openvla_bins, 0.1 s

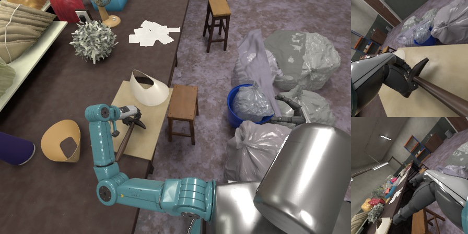R 404 -37 694, -90 -38 24, 44 -78 45, 96, tips 15 -12 123, 21 106 124, 4 106 125. L -206 18 846, -3 44 90, -71 62 -33, 28, tips 15 -26 124, 21 -72 125, 4 -66 125. Camera 785, -6 -49 -87

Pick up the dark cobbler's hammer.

128 128 128 128 128 128 255 128 128 128 128 128 128 128 128 128 128 128 127 128 128 128 33 128 126 127 128 130 128 128 129 128
